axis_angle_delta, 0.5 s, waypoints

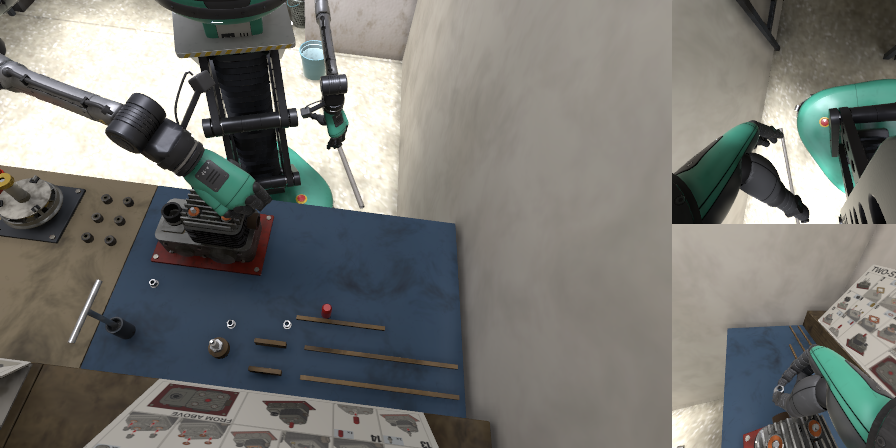R 514 1 975, -21 38 -90, 82 57 5, 0, tips 15 35 125, 16 58 126, 7 44 67, -10 42 59, -22 40 54. L 73 212 636, -60 -27 -76, -63 -43 65, 96, tips 15 12 123, 21 -106 124, 4 -106 125, -13 -107 122, -28 -104 102. Base. Camera 884 17 1522, -46 16 -87, 23 97 6

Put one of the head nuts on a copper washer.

right position: 1.7 -6.5 1.9; rotation: 0.06 -0.07 1.00 5.4; gripper: 0.0; thumb: 0.0 0.7 -0.2; index: 0.1 -0.7 -0.2; middle: 0.0 0.0 0.0; ring: 0.0 0.0 0.0; little: 0.0 0.0 0.0
